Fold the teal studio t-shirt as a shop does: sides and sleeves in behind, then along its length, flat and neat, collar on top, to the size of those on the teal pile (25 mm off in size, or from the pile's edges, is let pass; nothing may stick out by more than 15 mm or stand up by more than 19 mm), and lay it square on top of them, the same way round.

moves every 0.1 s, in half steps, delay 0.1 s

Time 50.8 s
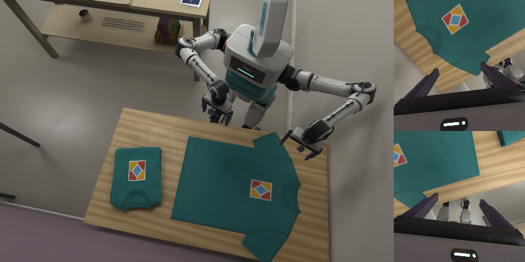C566 R523779390500600500419500558128e485723454 L620784346500600500419500558128e680722391

hold
B501500496
B503500485
B506500471
L496500498 B509500457
R497500501 B511499446
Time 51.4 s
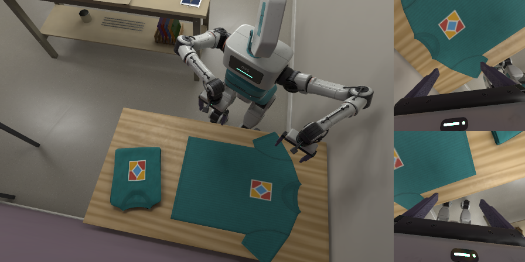C566 R516779393500600500423500563128e483723458 L610784342500600500422500563128e675722386

R497500501 B512499437
L497500501 B513499432
R499500502 B514499429
B514499430
B514499433
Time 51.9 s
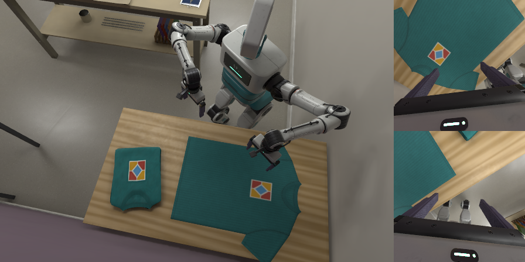C566 R491779408500600500441500581128e476723479 L569784335500600500441500581128e644722362

R500500500 B512500440
B510500450
R503500499 B507500462
B505499476
L503500499 B503500490
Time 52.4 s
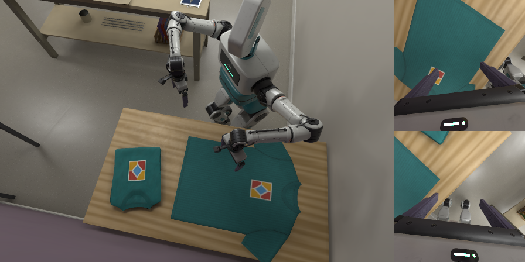C566 R475779424500600500458500591128e474723497 L538784337500600500458500591128e613722348

R502500496 L504500500 B508500498
R502500496 B519500501
B528500501
B525500500
hold
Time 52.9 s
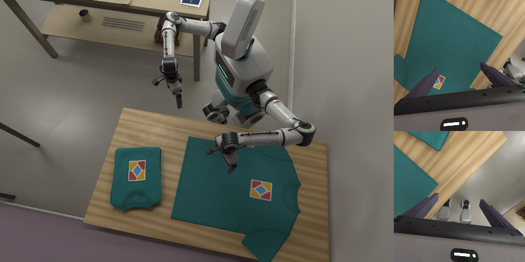C566 R467779420500600500459500591128e467723496 L529784334500600500458500591128e605722344

B501500505
B498500515
B500500525
R497502497 L499502497 B501500534
R501500498 B502500543
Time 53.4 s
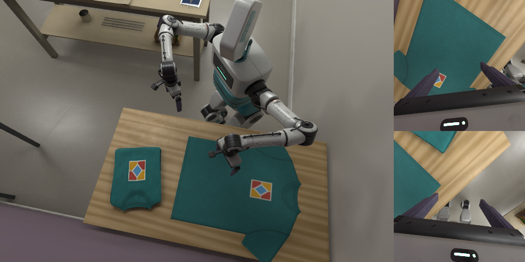C566 R468779414500600500454500589128e463723490 L535784331500600500453500589128e607722344

B502500552
L503500499 B502500559
B503500564
B503500569
R501500498 B503500574
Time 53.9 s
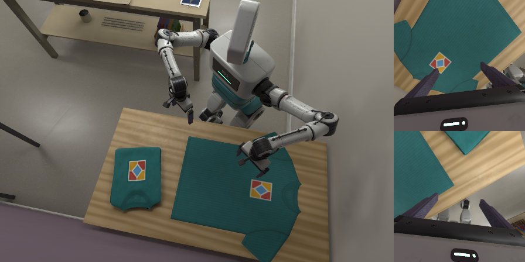C566 R481779394500600500435500576128e460723468 L565784327500600500435500576128e631723355

B503500577
B503501578
B503501578
B503500577
B502500575
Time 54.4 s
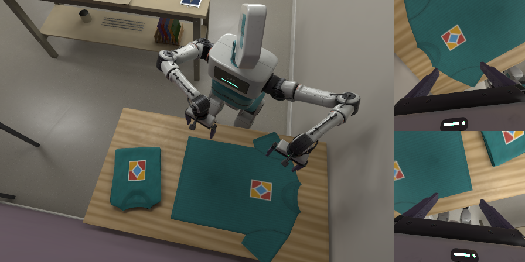C566 R506779371500600500416500554128e463723436 L605784332500600500416500554128e660723378

B502500571
B502500566
B502500561
R497500501 B502500554
B502500547
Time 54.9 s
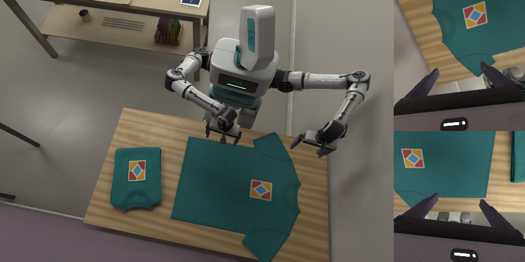C566 R531779358500600500405500530128e474723409 L637784346500600500405500530128e679723406

B502500538
L498500499 B501500529
B501500519
B500500510
R498500499 L498500499
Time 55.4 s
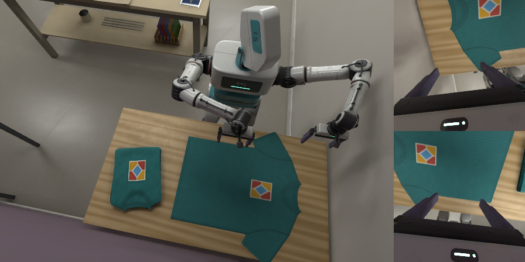C566 R543779354500600500402500519128e482723397 L650784355500600500402500519128e685723421

L498500499
hold
hold
hold
B498500500
B489500500
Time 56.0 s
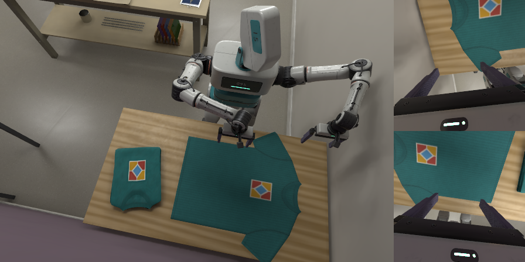C566 R543779354500600500402500519128e482723396 L650784355500600500402500519128e685722421

B475500500
B465500500
B465500500
B477500500
B493500498
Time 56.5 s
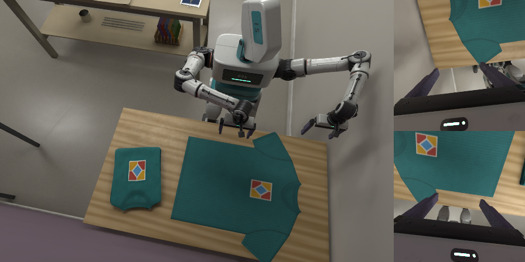C566 R546779368500600500402500519128e484723409 L652784369500600500402500519128e687722434

B503500490
B506500477
R497500501 B506500464
L497498501 B506500454
L496500498 B507499445
